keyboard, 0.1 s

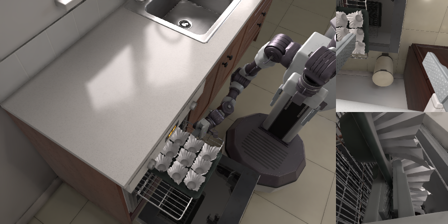R 148 1190 621, -73 -7 -68, 4 -100 6, 6. L 438 732 502, 0 100 0, 76 0 -65, 104. Camera 1823, 4 83 55, 100 -5 0

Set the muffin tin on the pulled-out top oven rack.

R> a12 f2 w8 i1 x6
